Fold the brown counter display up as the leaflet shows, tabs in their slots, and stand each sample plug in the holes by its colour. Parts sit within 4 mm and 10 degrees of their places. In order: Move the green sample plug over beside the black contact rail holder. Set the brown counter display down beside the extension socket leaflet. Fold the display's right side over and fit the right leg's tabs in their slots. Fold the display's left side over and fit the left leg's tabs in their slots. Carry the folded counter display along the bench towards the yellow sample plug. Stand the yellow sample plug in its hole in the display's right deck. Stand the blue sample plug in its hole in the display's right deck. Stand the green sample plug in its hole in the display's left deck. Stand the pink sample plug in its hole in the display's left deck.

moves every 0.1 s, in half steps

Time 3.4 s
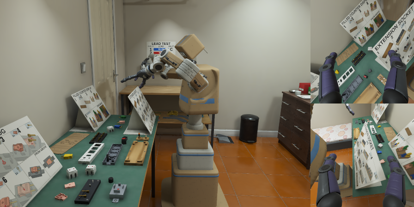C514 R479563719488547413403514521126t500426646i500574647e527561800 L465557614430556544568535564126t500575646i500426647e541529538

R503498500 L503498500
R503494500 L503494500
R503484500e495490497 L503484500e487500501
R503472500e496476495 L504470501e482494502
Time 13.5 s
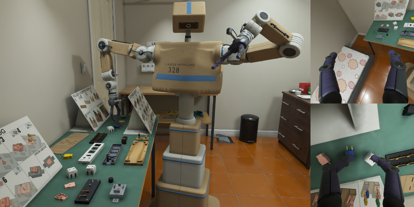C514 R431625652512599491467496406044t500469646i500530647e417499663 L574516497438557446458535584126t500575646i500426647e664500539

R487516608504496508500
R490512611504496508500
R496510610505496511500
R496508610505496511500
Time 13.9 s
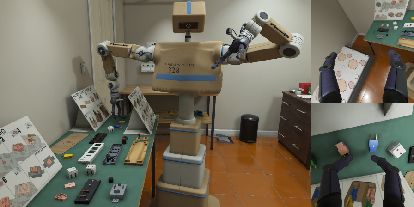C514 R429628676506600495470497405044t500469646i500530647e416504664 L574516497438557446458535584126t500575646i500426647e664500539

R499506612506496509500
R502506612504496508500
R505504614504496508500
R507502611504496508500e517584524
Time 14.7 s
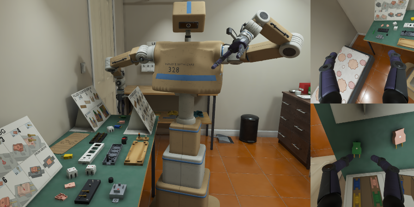C514 R432630720500600500475500403044t500469646i500530647e423532674 L574516497438556446458535584126t500575646i500426647e664500539

R509500543
hold
hold
hold
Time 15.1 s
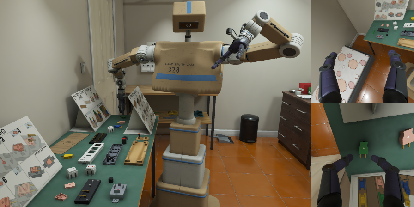C514 R432630723500600500475500403044t500469646i500530647e427534678 L574516497438556446458535584126t500575646i500426647e664500539

R502498501
hold
R503508500
R502524497
R503536495500502500500
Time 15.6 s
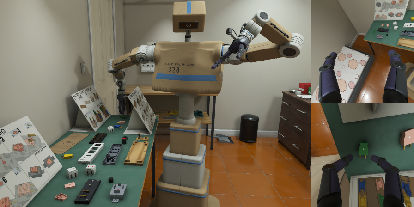C514 R432632723500600500475500403044t500469646i500530647e427536678 L574516497438556446458535584126t500575646i500426647e664500539

R502540497
R504536498
R503530500
R503522500t500512500i500488500
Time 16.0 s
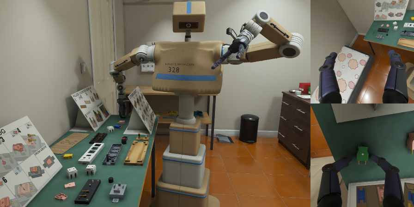C514 R433640722500600500475500403044t500469646i500530647e430540679 L574516497438557446458535584126t500575646i500426647e664500539

R500512500t500505499i500492499
R502502501t500504500i500496500
Rt500505500i500495500
Rt500510498i500488497
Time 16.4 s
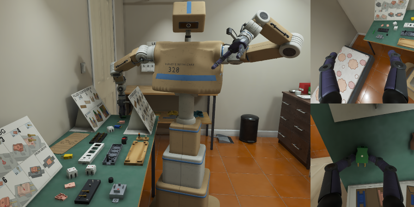C514 R433642722500600500474500403030t500476646i500523647e431541679 L574516497438556446458535584126t500575646i500426647e664500539

Rt500517494i500476491
R496484495500496500500t500521491i500469485
R487460484500488500500
R477446467500478500500t500521491i500468485
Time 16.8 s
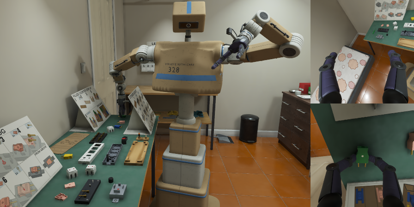C514 R432639721500600500478500402025t500479646i500521646e428538677 L574516497438556446458535584126t500575646i500426647e664500539

R470446452500468500500
R469456441500462500500
R473466431498460499500
R481476423498460499500
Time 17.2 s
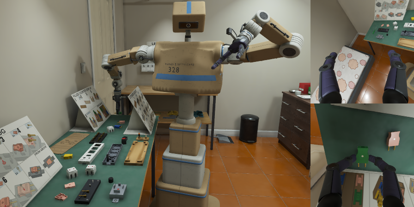C514 R425630709500600500503501400025t500479646i500521646e419526668 L574516497438557446458535584126t500575646i500426647e664500539

R488484417498460499500
R491490415500460500500
R495492410500460500500
R497492412500460500500
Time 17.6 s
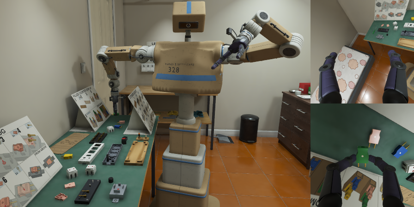C514 R423628691499600500531501405025t500479646i500521646e415512662 L574516497438557446458535584126t500575646i500426647e664500539

R498492410500460497500
R501494410500460497500
R502494408500460500500
R502494408500460500500
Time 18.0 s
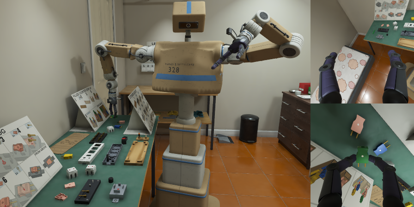C514 R422627672500600500558500418025t500479646i500521646e414503658 L574516497438557446458535584126t500575646i500426647e664500539

R503496409500460500500
R506498406498460499500
R507498407498462499500
R512500403500460500500
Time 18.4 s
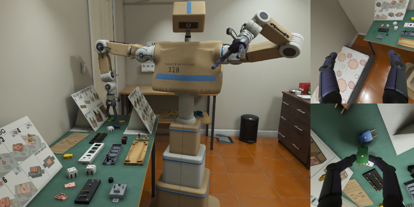C514 R423627652500600500578500438025t500479646i500521646e414501657 L574516497438557446458535584126t500575646i500426647e664500539

R518502405500460500500
R524506401500460500500
R529510400500460500500
R531514402500462500500
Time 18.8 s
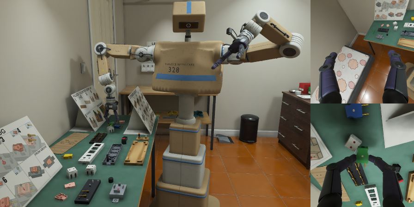C514 R427628632500600500593500463025t500479646i500521646e413509656 L574516497438557446458535584126t500575646i500426647e664500539

R531518397500460500500
R526520408502464501500
R521522422502470501500
R514518449502458501500
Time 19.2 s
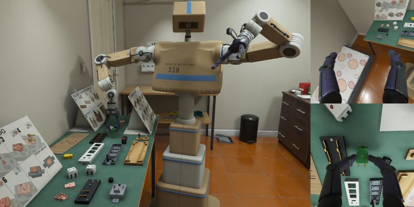C514 R432633612500600500599500488025t500479646i500521646e414529651 L574516497438557446458535584126t500575646i500426647e664500539

R507508476500430500500
R502500497500408500500
R501498506499400502500
R502498504499396502500
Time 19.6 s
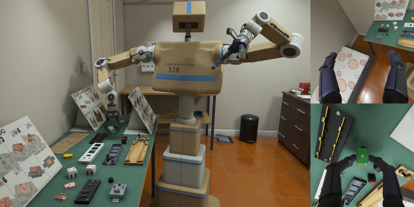C514 R433634609500600500589500545025t500479646i500521646e414533649 L574516497438556446458535584126t500575646i500426647e664500539

R502498501500396500500
R502498501500394500500
R500496503500398500500
R500504503500418500500
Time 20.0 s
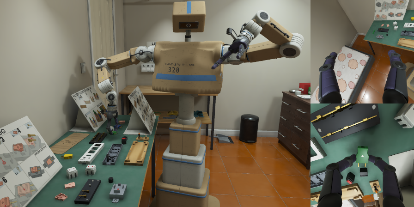C514 R433634609500600500535500594025t500479646i500521646e414533649 L574516497438557446458535584126t500575646i500426647e664500539

R502520501500456500500
R502532501
R500532503
R500524503
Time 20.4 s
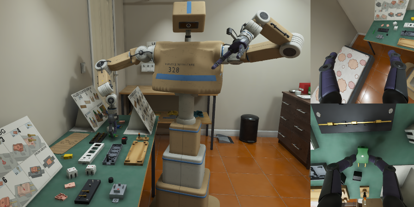C514 R433639609500600500516500599025t500479646i500521646e415536648 L574516497438557446458535584126t500575646i500426647e664500539

R500510503
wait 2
R502498501
Rt500516494i500475490
Rt500506498i500491497
R502498501t500499500i500501500
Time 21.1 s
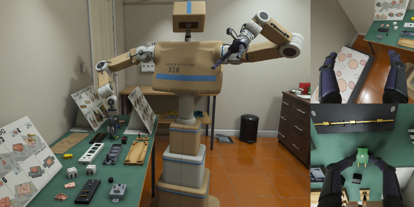C514 R433642609500600500517500599025t500479646i500521646e415537648 L574516497438557446458535584126t500575646i500426647e664500539

Rt500497500i500503500
R502494501t500495500i500504500
R500476503t500493500i500507500
R499460502500502500500i500506500
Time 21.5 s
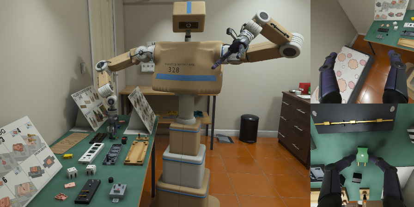C514 R433640609500600500517500599035t500474646i500526647e415536648 L574516497438557446458535584126t500575646i500426647e664500539

R497460500498510499500i500504500
R494468501495522497500t500495500i500506500
R487472501493532495500t500484500i500516500
R480472501495536494500t500473500i500527500
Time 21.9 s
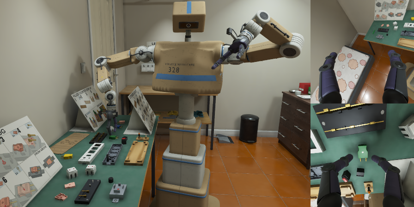C514 R432633608502600497530502595052t500465646i500534647e414530651 L574516497438556446458535584126t500575646i500426647e664500539

R473472500495538494500t500465500i500535500
R466472500493540493500t500477500
R457474499492540494500t500488500
R451476497492540494500t500494499
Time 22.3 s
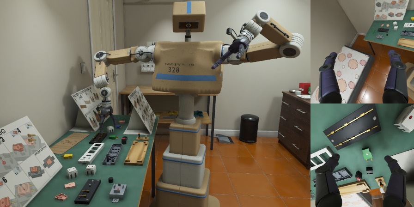C514 R425628608505600492556504583118t500433646i500567647e413521653 L574516497438556446458535584126t500575646i500426647e664500539

R446480496493538495500
R441482497495538494500
R439484496493538493500t500501500
R436484496492540494500
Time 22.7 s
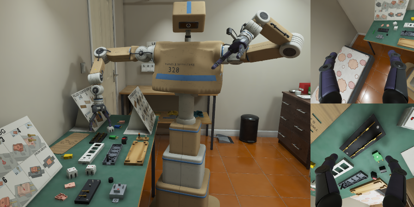C514 R412625607506599486577504564123t500429646i500568647e412515654 L574516497438557446458535584126t500575646i500426647e664500539

R436486496493540495500
R432488496493540495500
R431490493493538495500
R432490496493538495500
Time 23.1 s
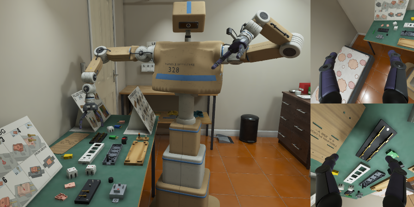C514 R398623605505598479592503539121t500431646i500568647e412514654 L574516497438557446458535584126t500575646i500426647e664500539

R436492496493540495500
R437494495493540495500
R439496493493540495500
R441498493492538497500
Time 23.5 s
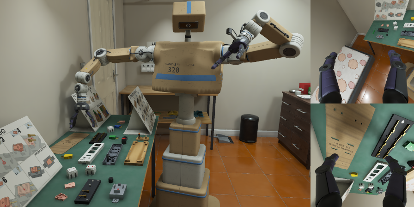C514 R384622604503596474599500512121t500431646i500569647e412518653 L574516497438557446458535584126t500575646i500426647e664500539

R447500495493538495500
R450500494493540495500
R457502494493540495500
R465506494493538495500
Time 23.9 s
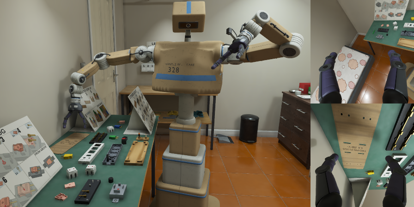C514 R373623602499595469599496483121t500431646i500569647e413525650 L574516497438557446458535584126t500575646i500426647e664500539

R472508495493538495500
R479508495493538495500
R486508495495534497500
R491506496495534497500
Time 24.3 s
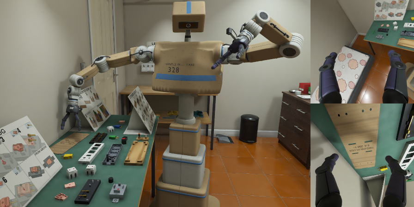C514 R368625600494594466590491458121t500431646i500569647e413529649 L574516497438557446458535584126t500575646i500426647e664500539

R498504499494558484500
R503500500492586470500
R503496502489602463500e499504502
R503496502491606461500
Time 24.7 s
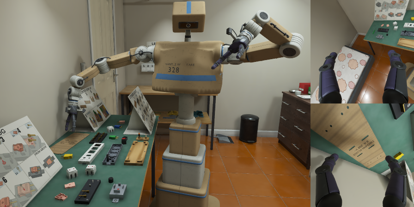C514 R367626600492593465553474419121t500431646i500569647e414531649 L574516497438557446458535584126t500575646i500426647e664500539

R503496502491606461500
R503496502489606460500
R503496502489606460500
R503496502491606461500
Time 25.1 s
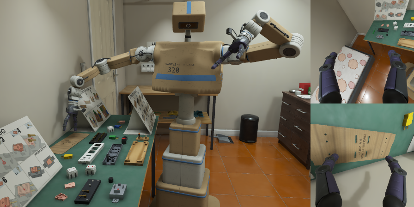C514 R367626600492593465475464410121t500431646i500569647e414533650 L574516497438557446458535584126t500575646i500426647e664500539

R504496501492608460500
R504496501490608459500
R502496501489606460500
R503496502491606461500
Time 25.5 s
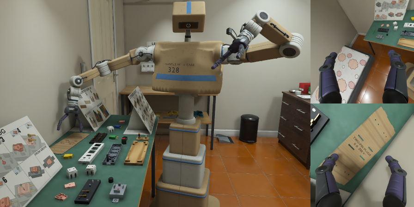C514 R367626600492593465412477458121t500431646i500569647e415537649 L574516497438557446458535584126t500575646i500426647e664500539

R503496502491606461500
R503496502491598464500
R504496501495562477500
hold
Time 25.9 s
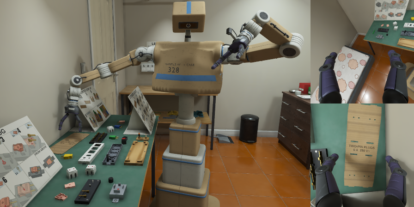C514 R367626600492593465402499521121t500431646i500569647e417541649 L574516497438557446458535584126t500575646i500426647e664500539

R502496501
hold
hold
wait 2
R504494501
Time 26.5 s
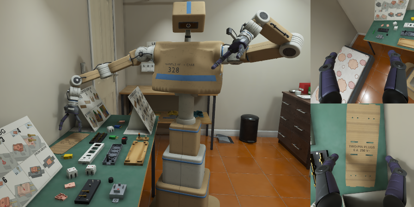C514 R367626600492593465403500523121t500431646i500569647e417541648 L574516497438557446458535584126t500575646i500426647e664500539

R506492502
R505492503
hold
hold
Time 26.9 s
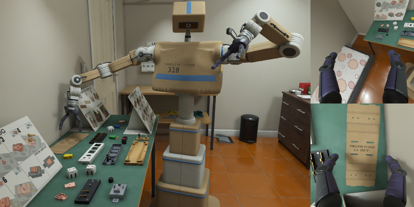C514 R367626600492593465403500522121t500431646i500569647e417540649 L574516497438557446458535584126t500575646i500426647e664500539

R501522491500502500500
R498548482
R497558476500502500500
R501554478500502500500
